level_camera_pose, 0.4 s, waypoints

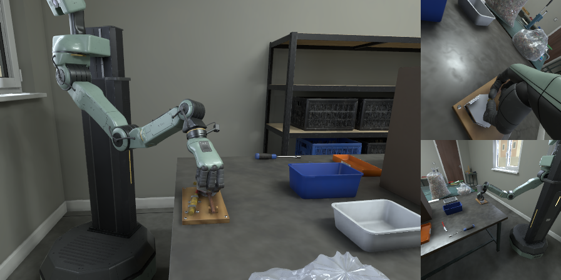R -4 330 755, -9 99 5, 49 9 -87, 0, tips 22 44 127, 27 68 130, 8 53 85, -13 48 76. Base. Camera 361, 0 22 98, 100 -1 0
R499582439491599505549509413000t500500500i500500500m500500500r500500500 B500500500

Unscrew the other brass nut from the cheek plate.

R500583439492599506591510461000t502510495i499490495m500500493r500501495
